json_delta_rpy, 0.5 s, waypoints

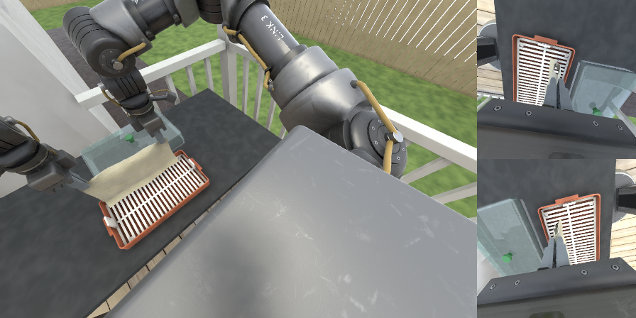R 519 -124 203, 1 0 -100, -100 7 -1, 3. L 537 114 203, 1 0 -100, 100 -7 1, 3. Base. Camera 97 -51 615, 36 -39 -84, -73 -68 0

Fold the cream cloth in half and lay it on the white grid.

{"right": {"position": {"x": -104.5, "y": 7.1, "z": -0.9}, "rotation": {"roll": 0.1, "pitch": 0.3, "yaw": 0.0}, "grip": 0.05}, "left": {"position": {"x": -104.4, "y": 7.4, "z": -1.7}, "rotation": {"roll": -0.3, "pitch": 0.5, "yaw": 0.1}, "grip": 0.04}}
